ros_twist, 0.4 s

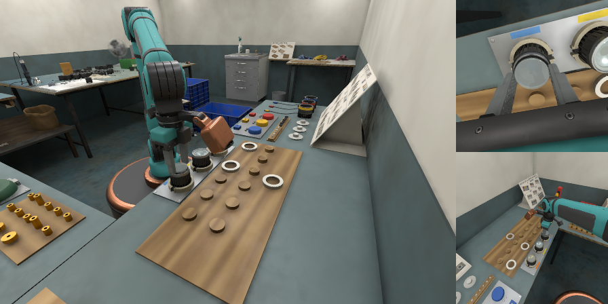R 372 -512 74, 0 0 -100, 32 95 0, 46. Camera 586 -986 391, -13 86 -49, 99 14 -2

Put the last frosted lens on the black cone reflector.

twist: {linear: {x: 0.000, y: 0.001, z: -0.001}, angular: {x: 0.00, y: 0.00, z: 0.00}}
gripper: {position: 0.037}
